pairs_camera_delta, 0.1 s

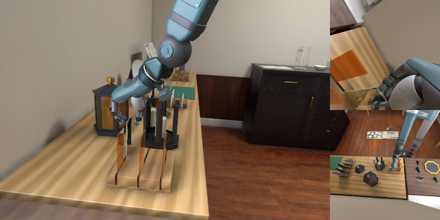R -99 28 626, -3 78 63, -99 -10 8, 21, tips 15 28 124, 21 65 125, 4 64 126. Base. Camera 1123, 5 -94 -33

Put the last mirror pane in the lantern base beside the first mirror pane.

position x=+0 y=+5 z=+1 grip=-9 thumb thumb_x=+0 thumb_y=+3 thumb_z=+0 index index_x=+0 index_y=-5 index_z=+0 middle middle_x=+0 middle_y=-6 middle_z=+0 | base forward=+0 left=+0 turn_left=+0.0
